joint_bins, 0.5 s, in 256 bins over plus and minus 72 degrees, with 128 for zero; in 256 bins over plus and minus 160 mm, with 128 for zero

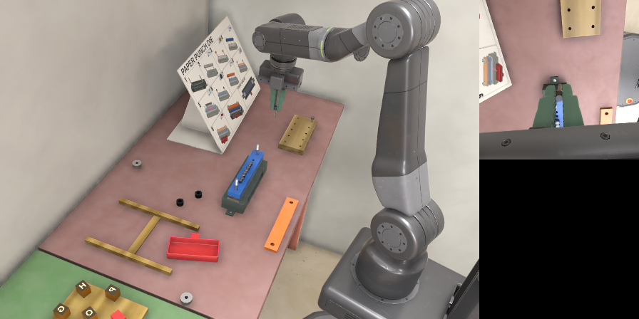R joints 14 27 80 0 72 -117, 512 -182 187, 0 0 -100, -97 -23 0, 8. Torso joints 383. Base. Camera 18 801 908, 40 -65 -65, -82 -57 7

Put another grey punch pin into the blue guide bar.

106 127 146 128 111 150 0 128 128 128 128
